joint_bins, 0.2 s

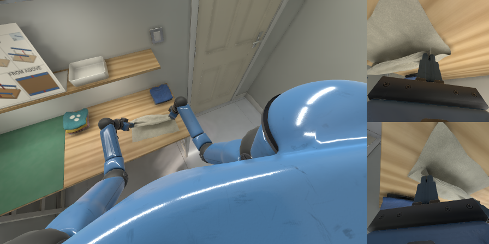R joints -3 11 92 12 -87 -35, 561 -148 85, 26 21 -94, -63 78 0, 2. L joints 2 20 72 25 -74 -56, 630 144 66, 32 -39 -87, 78 62 0, 3. Torso joints 767. Base. Camera 91 -27 856, 45 -20 -87, -41 -91 0

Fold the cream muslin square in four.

124 124 127 121 127 132 0 127 124 129 126 128 127 14 128 128 128 128
